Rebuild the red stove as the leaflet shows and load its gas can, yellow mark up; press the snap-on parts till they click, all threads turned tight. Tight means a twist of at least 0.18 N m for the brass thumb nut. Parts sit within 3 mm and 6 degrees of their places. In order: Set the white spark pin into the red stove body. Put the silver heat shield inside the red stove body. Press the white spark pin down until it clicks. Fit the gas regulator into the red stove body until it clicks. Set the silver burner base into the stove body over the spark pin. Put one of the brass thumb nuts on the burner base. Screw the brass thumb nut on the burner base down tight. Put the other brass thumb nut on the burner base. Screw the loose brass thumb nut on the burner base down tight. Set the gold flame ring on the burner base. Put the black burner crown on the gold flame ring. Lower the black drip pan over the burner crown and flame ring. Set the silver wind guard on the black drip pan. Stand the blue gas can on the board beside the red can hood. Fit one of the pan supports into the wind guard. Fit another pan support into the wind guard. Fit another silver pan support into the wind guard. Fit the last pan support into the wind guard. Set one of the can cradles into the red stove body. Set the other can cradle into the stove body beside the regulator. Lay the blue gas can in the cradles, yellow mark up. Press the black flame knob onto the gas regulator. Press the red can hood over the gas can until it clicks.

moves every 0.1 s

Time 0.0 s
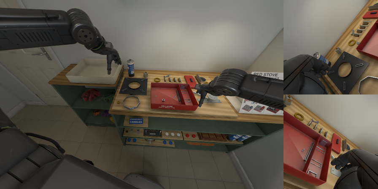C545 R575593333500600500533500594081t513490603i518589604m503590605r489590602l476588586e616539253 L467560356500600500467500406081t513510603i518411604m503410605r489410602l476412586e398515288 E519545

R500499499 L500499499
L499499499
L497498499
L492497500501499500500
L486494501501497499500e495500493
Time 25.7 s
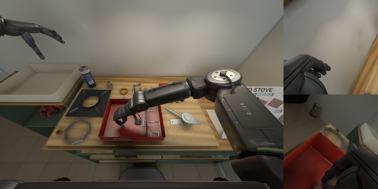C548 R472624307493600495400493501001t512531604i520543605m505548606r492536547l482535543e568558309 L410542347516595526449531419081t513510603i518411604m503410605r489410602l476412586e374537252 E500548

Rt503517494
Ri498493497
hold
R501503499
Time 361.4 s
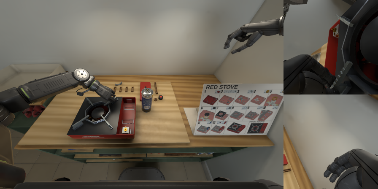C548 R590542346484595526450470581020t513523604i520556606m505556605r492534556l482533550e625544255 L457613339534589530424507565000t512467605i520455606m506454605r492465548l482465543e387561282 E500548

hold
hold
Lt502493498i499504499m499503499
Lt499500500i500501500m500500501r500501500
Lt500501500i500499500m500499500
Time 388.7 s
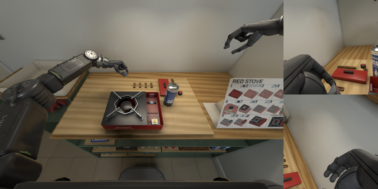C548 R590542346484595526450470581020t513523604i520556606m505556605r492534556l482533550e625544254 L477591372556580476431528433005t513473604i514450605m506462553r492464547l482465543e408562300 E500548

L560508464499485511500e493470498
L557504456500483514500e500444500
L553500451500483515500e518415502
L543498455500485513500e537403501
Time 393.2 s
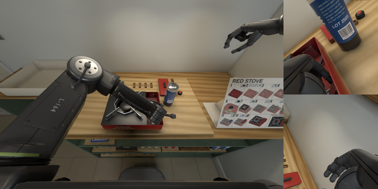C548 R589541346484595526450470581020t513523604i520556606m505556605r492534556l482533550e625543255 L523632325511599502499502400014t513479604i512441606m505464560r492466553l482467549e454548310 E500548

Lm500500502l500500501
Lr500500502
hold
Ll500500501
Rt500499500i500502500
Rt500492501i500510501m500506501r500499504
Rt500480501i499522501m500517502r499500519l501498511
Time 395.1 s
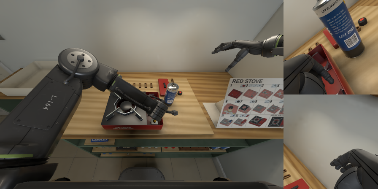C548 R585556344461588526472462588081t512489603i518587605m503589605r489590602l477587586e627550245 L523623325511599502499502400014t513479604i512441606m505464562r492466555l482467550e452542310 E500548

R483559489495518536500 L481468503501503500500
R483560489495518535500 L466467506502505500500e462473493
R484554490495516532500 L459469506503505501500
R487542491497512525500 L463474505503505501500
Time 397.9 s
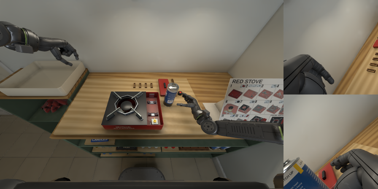C548 R561614340420513558559500581081t512489603i518587605m503590605r489590602l477587586e624561262 L424551345515596523455527415014t513480604i512442606m505464562r492466555l482467550e374539253 E500548

L454469507504506501500e501495499
L465476505503505501500
L480485503
hold
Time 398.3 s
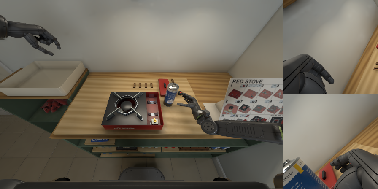C548 R561614340420513558559500581081t512489603i518587605m503590605r489590602l477587586e624561262 L411543347517595525449530419014t513480604i512442606m505464562r492466555l482467550e374538252 E500548

hold
hold
hold
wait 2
L502500499
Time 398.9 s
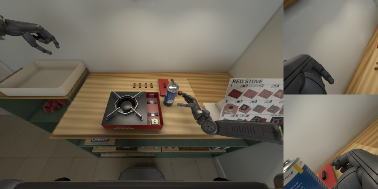C548 R561614340420513558559500581081t512489603i518587605m503590605r489590602l477587586e624561262 L410542348516595526449530419014t513480604i512442606m505464562r492466555l482467550e374537253 E500548

hold
hold
hold
R494500504e497504506
R487501509e494508512
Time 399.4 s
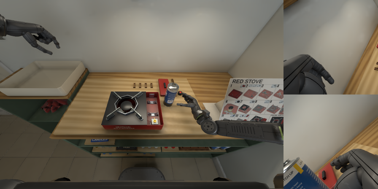C548 R560614341420513558559500581081t512489603i518587605m503590605r489590602l477587586e623561262 L411542348516595526449530419014t513480604i512442606m505464562r492466555l482467550e374537253 E500548

R482503513e491513516
R481503514500501500500e491513516
R481503513e491513515
R481502513e491513514
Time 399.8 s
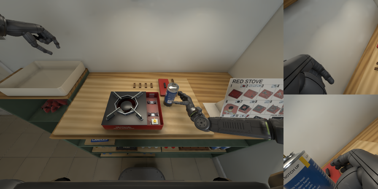C548 R555615345420513559559500581081t512489603i518587605m503590605r489590602l477587586e621565267 L411542348516595526449530419014t513480604i512442606m505464562r492466555l482467550e374537253 E500548

R482502512e490511515
R484502511e489509516
R489501507e491505513
hold
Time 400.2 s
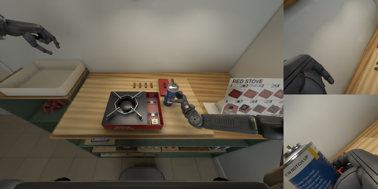C548 R548616350420513559559500580081t512489603i518587605m503590605r489590602l477587586e617568272 L411542348516595526449530419014t513480604i512442606m505464562r492466555l482467550e374537252 E500548

hold
hold
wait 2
Rt500509501i500495500m500495500r500495500l500496502
Ri500495500
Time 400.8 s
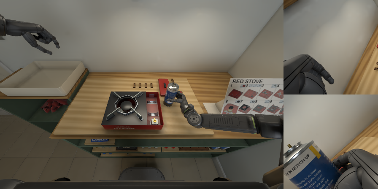C548 R548616350420513559560500580081t513491604i518586605m503589605r489589603l477586587e617568272 L411542348516595526449530419014t513480604i512442606m505464562r492466555l482467550e374537253 E500548

Rt500508501i500497500m500495500l500496502
R500499499t500506500i500505499m500495500r500496500l500495502
Rt500505500m500495500r500496500l500495502
Rt500505500m500495500r500496500l500494502
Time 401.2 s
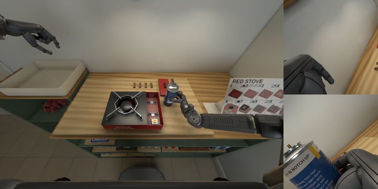C548 R548616350420513559560500580069t513501604i517584606m503582605r489583603l477577591e617568272 L411542348516595526449530419014t513480604i512442606m505464562r492466555l482467550e374537252 E500548

Rt500506500m500495500r500496500l500495501
Rt500501500m500495500r500496500l499496500
Rm500499500r500496500l499502499
Rt500513500i500496501m500498500r500498500l499507498
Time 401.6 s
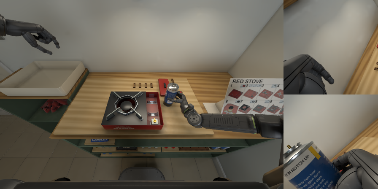C548 R548616350420513559560500580069t513500604i517585605m503578605r490578602l477572592e617568272 L411542348516595526449530419014t513480604i512442606m505464562r492466555l482467550e374537252 E500548

Rt501526498i500490502m500495500
Rt502534495i500485502m500492499
Rm500490500r500495500l500502499
Rt502532495m500489499l500498501
Rr500494500
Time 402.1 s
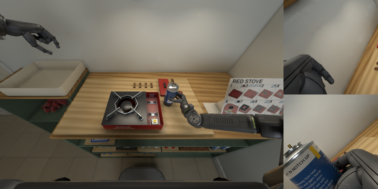C548 R548616350420513559560500580062t512504605i517580607m503578605r489578602l477577591e617568272 L411542348516595526449530419014t513480604i512442606m505464562r492466555l482467550e374537253 E500548

hold
Rl500501500
hold
R500498499 L502500498t500503500i500498500
R500490499 L511505494500503501500t500508500i500492500
R500481499500499500500 L522512489499507502500t500510500i500490500
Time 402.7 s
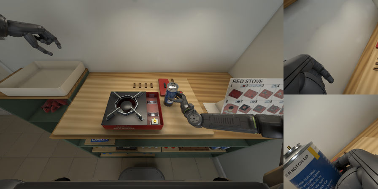C548 R548615350420513559560500580062t512504605i517580607m503577605r489577602l477576591e617568272 L412543347516595525448530420021t513484604i512437606m505464562r492466555l482467550e374537252 E500548

R499473499500496499500 L535519484498512503500
R498471498499491497500 L544525479498516504500
R496471499497484493500 L550528477497518504500
R494473499496476489500 L552530476497519504500e502498506
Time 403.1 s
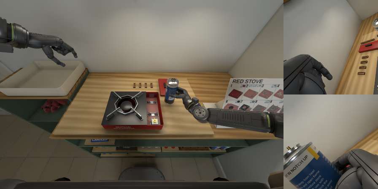C548 R546606350414518548549500587062t512504605i517580607m503577605r489577602l477576591e620563268 L427552340515597520433525430029t512490604i512431606m505464562r492466555l482467550e374539253 E500548

R492474499495471487500 L553530476496519504500e504494510
R491475497495470487500 L551529476497518504500e505492511
R491479497496474488500e504509489 L543524480497515504500e505493513
R495485500498482489500e502528489 L534519484498512503500e505494512
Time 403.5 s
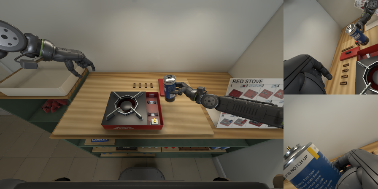C548 R542598348407532516517499599062t512504605i517580607m503577605r489577602l477576591e623560264 L443561333513598514419519444030t513490604i512431606m505464562r492466555l482467550e375537256 E500548

R500489501499487490500e499539489 L528516487498510502500
R501489500500488492500 L525514488498509502500
R497485498501483491500 L530517486498511502500
R492479498501477489500 L539522481498514503500
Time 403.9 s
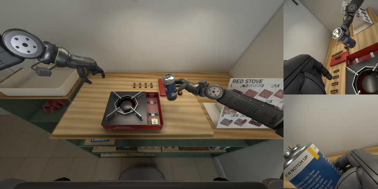C548 R542595348410544500500499600062t512504605i517580607m503577605r489577602l477576591e622570261 L453567329512599510412515454030t513490604i512431606m505464562r492466555l482467550e377535260 E500548

R488477498502473487500 L547527478497516504500
R486477497502470486500 L551530477497518504500e520486533
R484482495504470486500 L553530476497518504500
R481487493505469486500t504533494i499491501r501495500 L553530476497518504500
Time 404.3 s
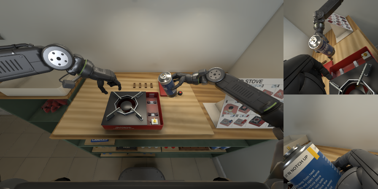C548 R537589346423558472465499594062t512504605i517579607m503577605r489577602l477576591e617571270 L470578321508600504404509473030t513490604i512431606m505464562r492466555l482467550e383531270 E500548

R478492492507470486500 L553530475497518504500
R475495491508470486500 L552530476497518504500e538492544
R475498491509470487500e473493535 L547527478497517504500e539494540
R475500491510469488500e472491534 L539523481498514503500e534497533
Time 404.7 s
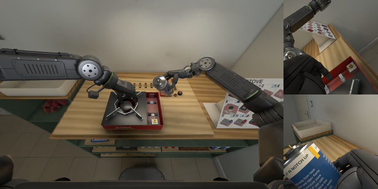C548 R530589343448572454434500575062t513504605i516580607m503577605r489577602l477576591e609570282 L487587313503600499400502493030t513490604i512431606m505464562r492466555l482467550e395527284 E500548

R477503491511469489500e472493531 L527515486499510502500e525500523
R479507492513470491500e472495527 L514508491e514501513
R480511492513470492500e474492524 Le505501505
R482514492514470493500t501532494r500495500e476487522
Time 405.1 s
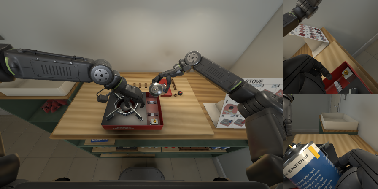C548 R524592340474583451411499546062t514504605i516580607m503577605r490577602l477576591e600568291 L492590310501600499400501500030t513490604i512431606m505464562r492466555l482467550e401527289 E500548

R483516492514470494500e478484519
R484516492515470495500e478484518
R485517492514472497500e480486515
R488519493513475498500e483488512 L500500499
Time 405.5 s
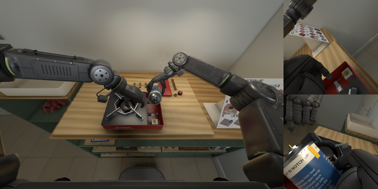C548 R519599338494592461401500513062t513504605i516580607m503577605r489576602l477576591e593563297 L492590310501600499400501500030t513490604i512431606m505464562r492466555l482467550e401527289 E500548

R491523494509482498500e487493508
R495526496t500532494i501491501e491496506
R498522497e495499503
R500512499501500500500e498501501
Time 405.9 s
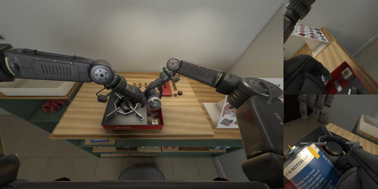C548 R518607337500594466400501501062t513504604i517580607m503577605r489577602l477576591e590561300 L493590311501600499400501499030t513490604i512431606m505464562r492466555l482467550e401527289 E500548

Re499501500
hold
hold
hold
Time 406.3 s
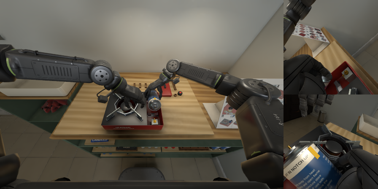C548 R518609338500594466400500501062t512504604i517580607m503577605r489577602l477576591e590562300 L493591311501600499400501500030t513490604i512431606m505464562r492466555l482467550e401527289 E500548

R500499499498498501500
R500499499497497501500
R500503499497497501500
R500508499
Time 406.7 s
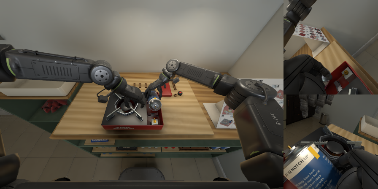C548 R518610338500593463400499498062t512504604i517580607m503577605r489577602l477576591e589563300 L493591311501600499400501499030t513490604i512431606m505464562r492466555l482467550e401527289 E500548

R500512498
R500513498
R500513499
R500512499
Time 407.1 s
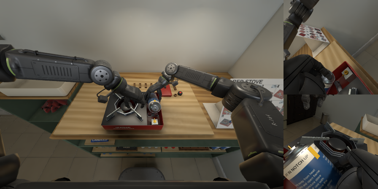C548 R518615337500593463400499498062t512504604i517580607m503577605r489577602l477576591e588565300 L493591311501600499400501499030t513490604i512431606m505464562r492466555l482467550e401527289 E500548

R500508499
hold
hold
hold
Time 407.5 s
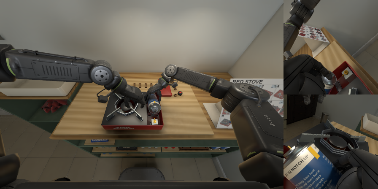C548 R518616337500593463400499498062t512504604i517580607m503577605r489577602l477576591e588566300 L493591311501600499400501499030t513490604i512431606m505464562r492466555l482467550e401527289 E500548

hold
hold
hold
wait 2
L511501502
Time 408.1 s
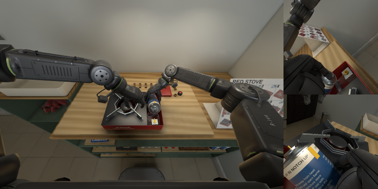C548 R518616337500593463400499498062t512504604i517580607m503577605r489577602l477576591e588566300 L493591311501600499400501499030t513490604i512431606m505464562r492466555l482467550e401527289 E500548

L523504506
Rt500532495i500493501m502490500r500494501 L539507511
L549509514e546499527
Re498497502 L552510514e551501526
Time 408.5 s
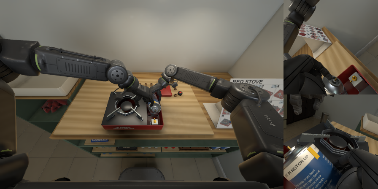C548 R518616337500593463400499498062t512504604i517580607m504577606r489577603l477576591e588566300 L505593315501600498400501500030t513490604i512431606m505464562r492466555l482467550e412527296 E500548

Rr500495500 L548512512e548503522
L535516508
L520519504
L508514501
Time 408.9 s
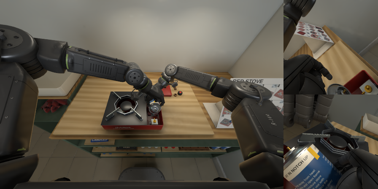C548 R517616337500593463400499498062t511504604i517580607m504578606r489577603l477576591e588565300 L516598318501600498400501500030t513490604i512431606m505464562r492466555l482467550e425528302 E500548

hold
Rt502532495m500490499
L499500499
hold
hold
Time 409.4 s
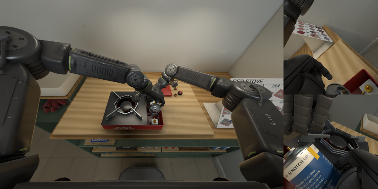C548 R518616337500593463400499498062t511504604i517580607m504578606r489577603l477576591e588565300 L517600318501600499400501500030t513490604i512431606m505464562r492466555l482467550e427529303 E500548

Rt503532495 L500506498500499499500
L500512498500498499500
L500516498
L500516498501499500500
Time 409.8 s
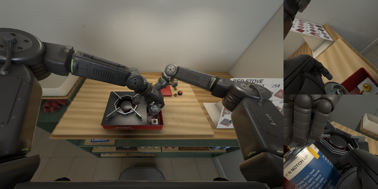C548 R518616337500593463400499498062t512504604i517580607m504577606r489577603l477576591e588565300 L517604318502600498400502498030t513490604i512431606m505464562r492466555l482467550e427530304 E500548

L501515498
L500513498
L500508499
hold
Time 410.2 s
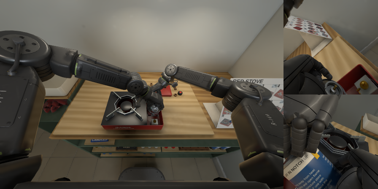C548 R518616337500593463400499498062t512504604i517580607m504577606r489577603l477576591e588565300 L518608318502600499400502498030t513490604i512431606m505464562r492466555l482467550e429531305 E500548

hold
hold
Lr499500501
hold
L499499498
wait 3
Lt500494501i500505500
hold
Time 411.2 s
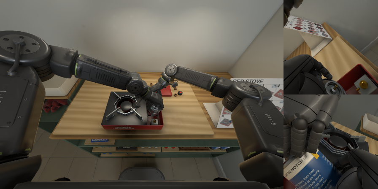C548 R518616337500593463400499498062t512504604i517579607m504577606r489577603l477576591e588565300 L517608318502600499400502498029t513489604i512432606m505464562r491466556l482467550e429531305 E500548

Lt500495500i500505500
Lt500495500i500506500
Lt500495500i500506500
Li500506500
